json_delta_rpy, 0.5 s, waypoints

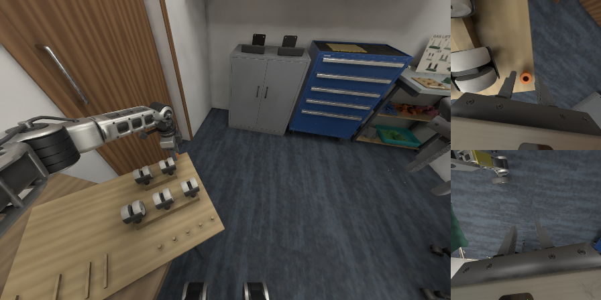R 271 -360 302, 0 0 -100, 99 11 0, 37. L 564 219 41, 0 0 -100, 99 13 0, 39. Base. Head 0 46. Camera 121 0 526, 69 0 -72, 0 -100 0

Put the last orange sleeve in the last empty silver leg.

{"right": {"position": {"x": -0.1, "y": 0.0, "z": 0.0}, "rotation": {"roll": 0.1, "pitch": 0.0, "yaw": 0.0}}, "left": {"rotation": {"roll": 0.0, "pitch": -0.1, "yaw": 0.0}, "grip": 0.00}, "base": {"forward": -0.2, "left": 0.0, "turn_left": 0.0}}
